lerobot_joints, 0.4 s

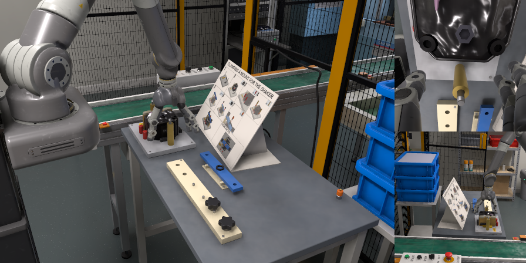R joints -34 41 -6 116 4 25 17, 483 223 882, 2 0 -100, 100 -8 2, 127, tips 0 -77 182, 30 91 178, 0 74 184, -30 92 178. Torso joints 855. Camera -8 -848 1489, 44 77 -46, 87 -49 1
{"j1.pos": -33.6, "j2.pos": 41.2, "j3.pos": -6.4, "j4.pos": 116.4, "j5.pos": 3.8, "j6.pos": 25.0, "j7.pos": 17.5, "grip.pos": 84, "thumb_x.pos": 0.0, "thumb_y.pos": -76.5, "thumb_z.pos": 182.0, "index_x.pos": 30.3, "index_y.pos": 91.5, "index_z.pos": 178.1, "middle_x.pos": 0.0, "middle_y.pos": 74.0, "middle_z.pos": 183.6, "ring_x.pos": -30.3, "ring_y.pos": 91.6, "ring_z.pos": 178.0, "t1.pos": 854.7}

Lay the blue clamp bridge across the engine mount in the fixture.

{"j1.pos": -33.7, "j2.pos": 40.8, "j3.pos": -6.5, "j4.pos": 116.5, "j5.pos": 3.6, "j6.pos": 25.4, "j7.pos": 17.4, "grip.pos": 100, "thumb_x.pos": 0.0, "thumb_y.pos": -88.7, "thumb_z.pos": 175.9, "index_x.pos": 30.3, "index_y.pos": 86.8, "index_z.pos": 178.3, "middle_x.pos": 0.0, "middle_y.pos": 84.5, "middle_z.pos": 178.0, "ring_x.pos": -30.3, "ring_y.pos": 85.9, "ring_z.pos": 178.2, "t1.pos": 854.8}
